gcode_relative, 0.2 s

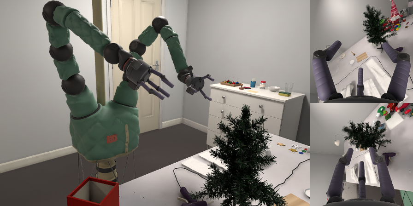R 655 -83 1231, 78 38 -49, 19 -90 -39, 46. L 536 282 1168, 94 -32 -14, -32 -95 -3, 102. Camera 1256 -610 1413, -75 60 -27, 62 79 2

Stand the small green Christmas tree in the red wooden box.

T1 G91 G1 X12.8 Y13.1 Z3.6 A-0.2 B0.3 C-0.8 S46.2
T2 G91 G1 X0.2 Y0.5 Z-0.2
